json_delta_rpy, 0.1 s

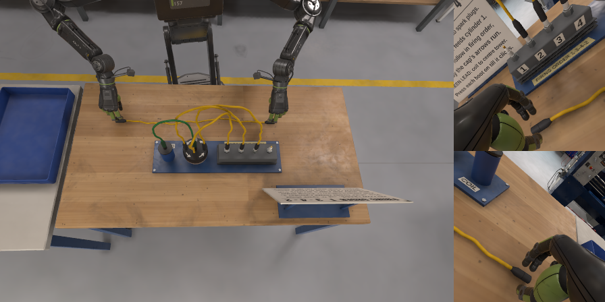R 404 -373 55, 0 1 -100, 98 -17 0, 28, tips 15 26 125, 24 68 125, 6 69 126, -10 40 66, -21 39 60. L 526 290 60, 0 0 -100, -99 17 0, 29, tips 15 -26 125, 24 -70 125, 6 -69 125, -10 -40 66, -22 -39 60. Base. Camera 1066 -80 1111, -35 12 -93, 19 98 6

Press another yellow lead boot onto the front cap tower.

{"right": {"position": {"x": 3.2, "y": -0.2, "z": -3.6}, "grip": 0.17, "thumb": {"thumb_x": -0.5, "thumb_y": -1.2, "thumb_z": 0.4}}, "left": {"position": {"x": 1.8, "y": -1.1, "z": -5.0}, "grip": 0.15}}
